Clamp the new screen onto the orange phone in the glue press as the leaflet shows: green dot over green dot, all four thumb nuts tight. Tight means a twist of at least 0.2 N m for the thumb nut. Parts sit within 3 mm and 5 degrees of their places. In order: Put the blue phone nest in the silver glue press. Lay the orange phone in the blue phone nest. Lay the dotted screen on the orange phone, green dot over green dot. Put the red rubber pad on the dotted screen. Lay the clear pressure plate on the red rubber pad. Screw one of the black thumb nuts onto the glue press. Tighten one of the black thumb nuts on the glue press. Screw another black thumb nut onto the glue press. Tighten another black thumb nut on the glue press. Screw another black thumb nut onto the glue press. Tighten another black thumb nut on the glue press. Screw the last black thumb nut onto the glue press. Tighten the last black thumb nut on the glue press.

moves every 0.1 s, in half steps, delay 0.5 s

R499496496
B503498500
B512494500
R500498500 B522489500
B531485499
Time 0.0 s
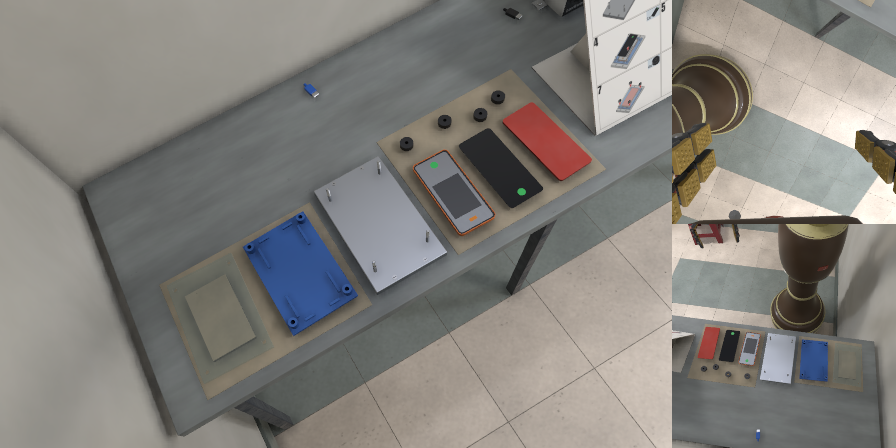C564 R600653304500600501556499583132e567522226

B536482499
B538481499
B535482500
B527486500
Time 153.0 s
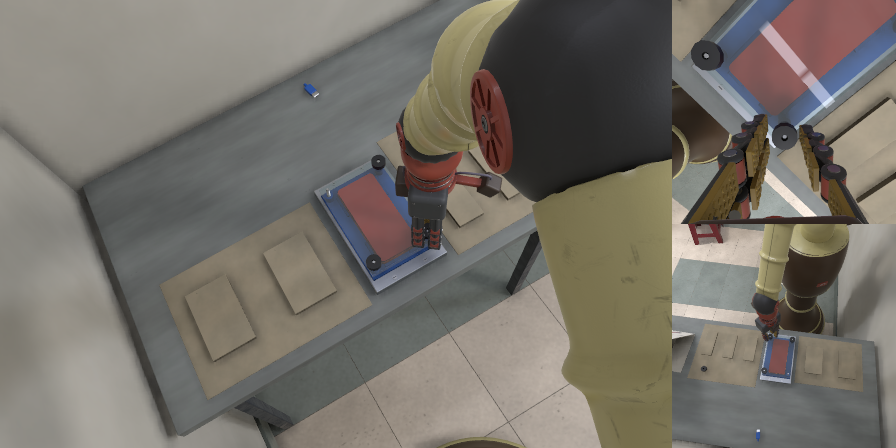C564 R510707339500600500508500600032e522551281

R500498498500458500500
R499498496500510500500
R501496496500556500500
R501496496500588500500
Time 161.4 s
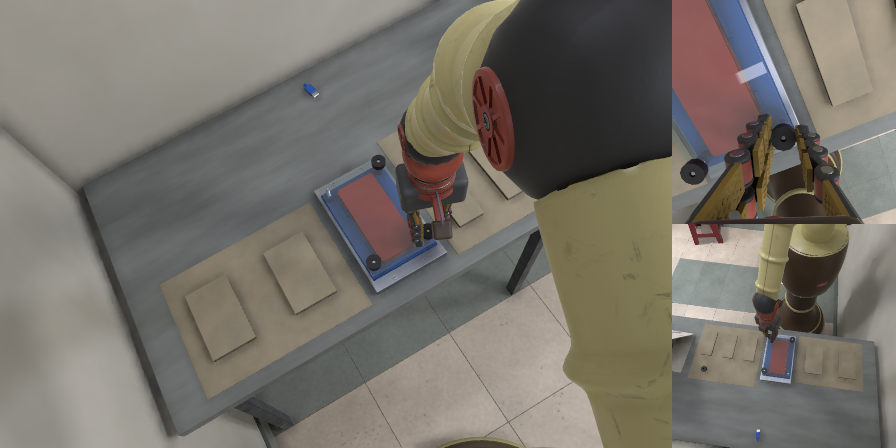C564 R510707339500600501600500504023e522551281

R497496496500610500500
R497496496500610500500
R497496496500612500500
R498496498500612500500
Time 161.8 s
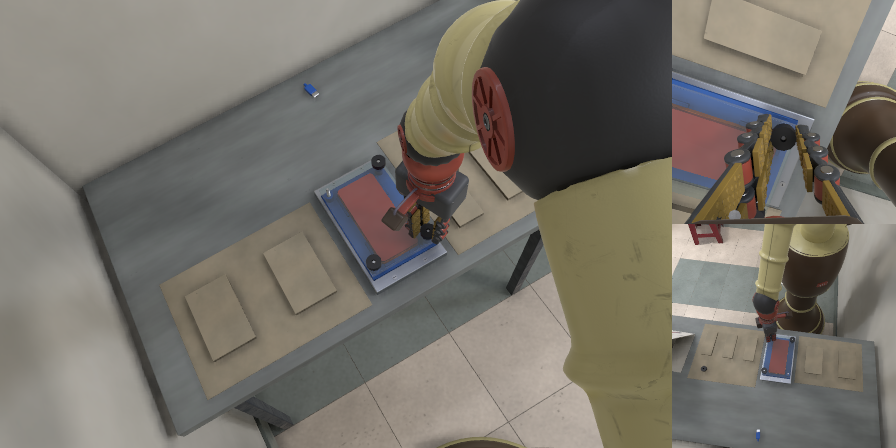C564 R510707339500600501570501429023e522551281

R500496498500610500500
R500496498500606500500
R500496498500580500500
R500496498500550500514
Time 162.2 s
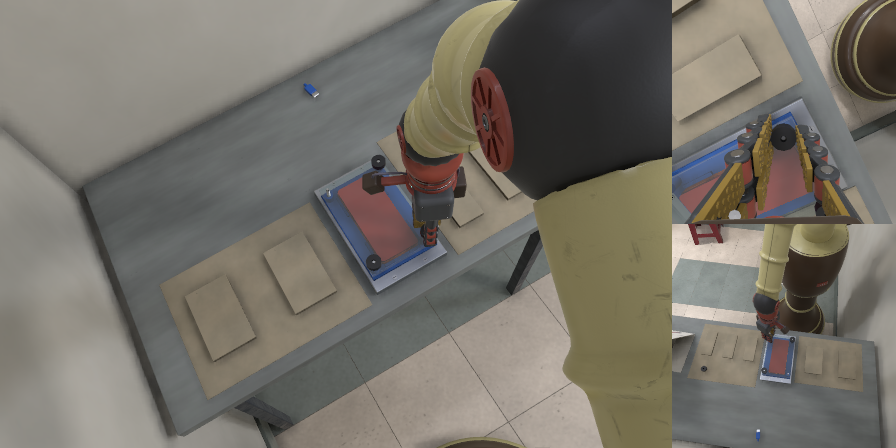C564 R510707339500600501495501400023e522551281

R500496498500526500508
R500496498500512500500
hold
hold
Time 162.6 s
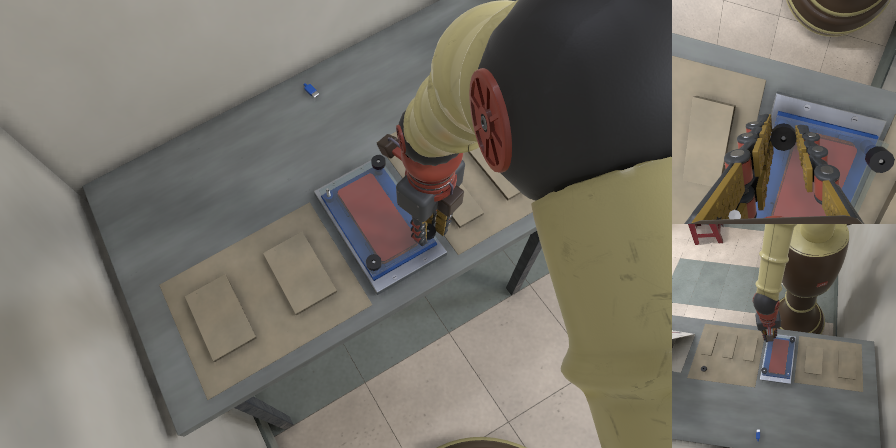C564 R510707339500600500424500436023e522551281

R501496496500500500500
hold
hold
R500496498
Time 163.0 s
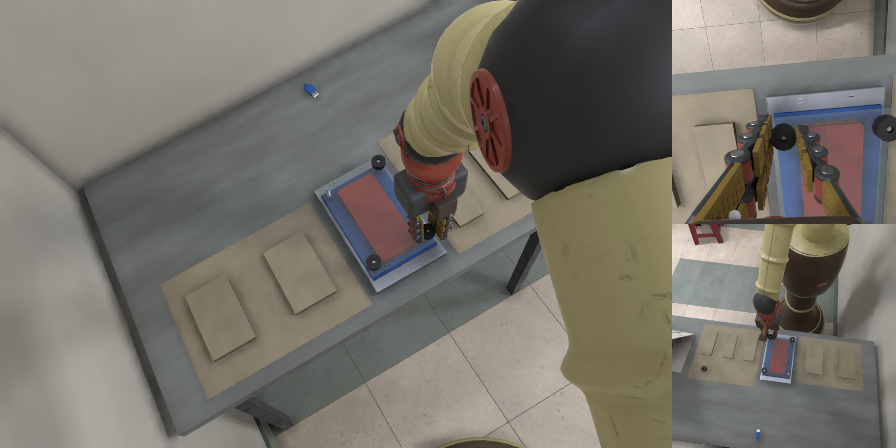C564 R509707339500600500410500457024e522551281

hold
hold
hold
R502496498500468500500
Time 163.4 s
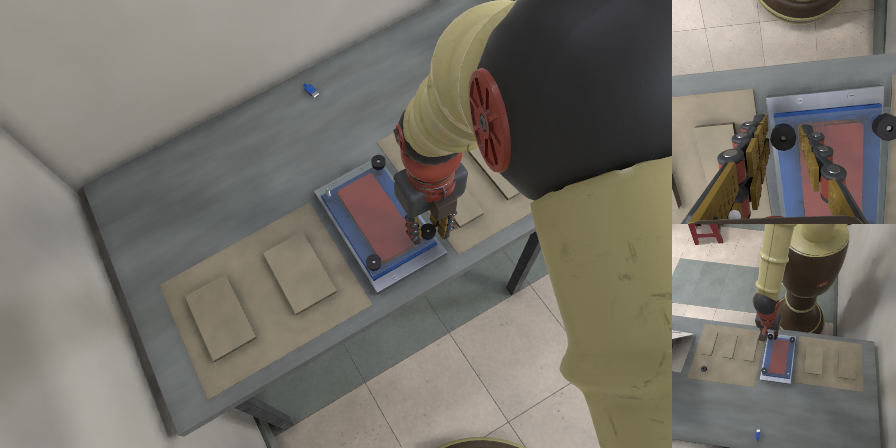C564 R510707339500600500410500457032e522551281

R502496498500432500500
R499496496500408502500
R499496496500396502500
R501496496500390500500
R502498498500388500500
R500498498500388502500
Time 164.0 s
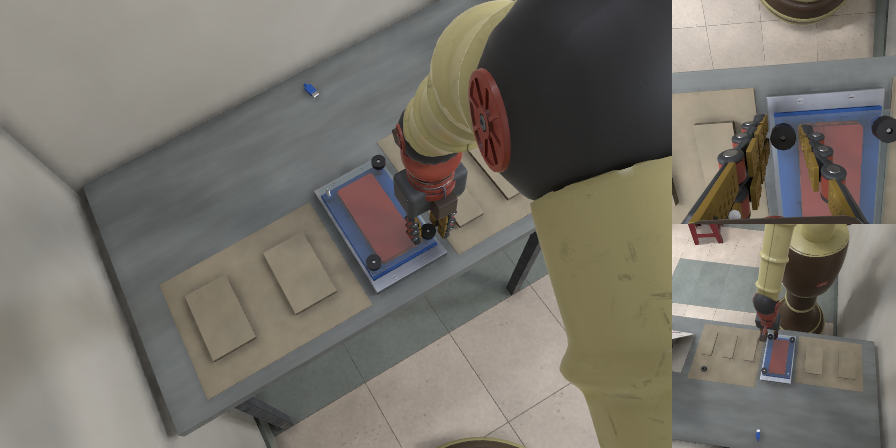C564 R509707339500600500414500449032e522551281

R499496496500390502500
R501496496500390500500
R501496496500388500500
R502496498500388500500
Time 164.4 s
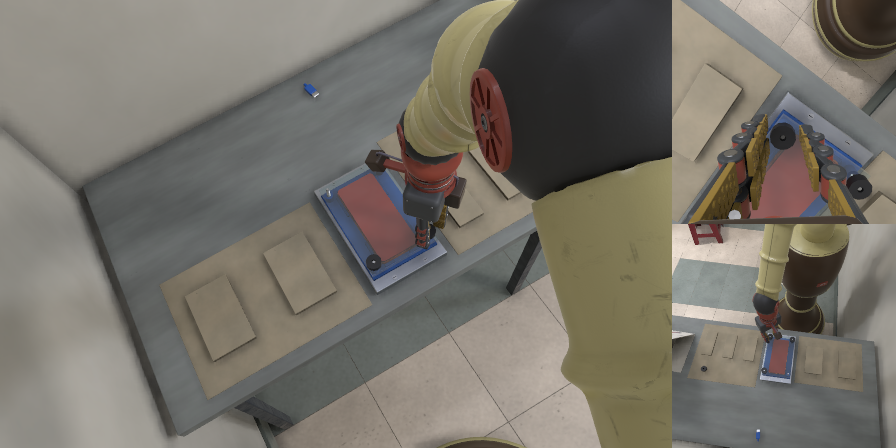C564 R509707339500600500471500404032e522551281

R502496498500390502500
R500496498500390502500
R502496498500390500500
R502496498502390500500
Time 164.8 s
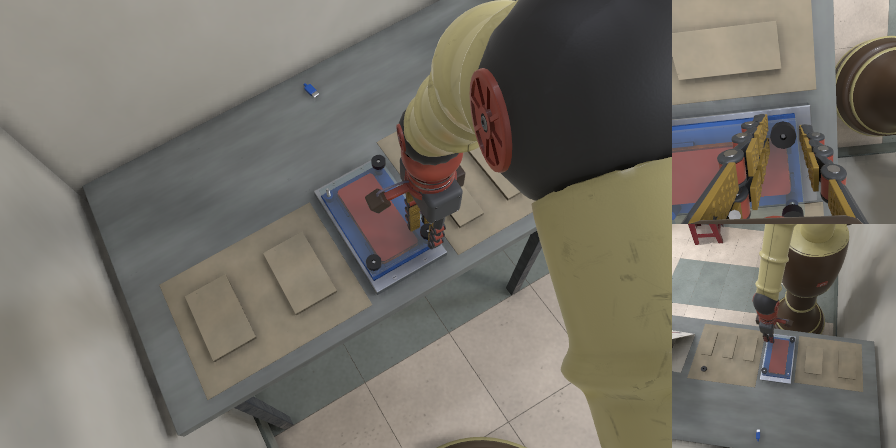C564 R509707339500600500551500414032e522551281

R501498496500388500500
R501498496500388500500
R500496498500390502500
R500496498500390502500
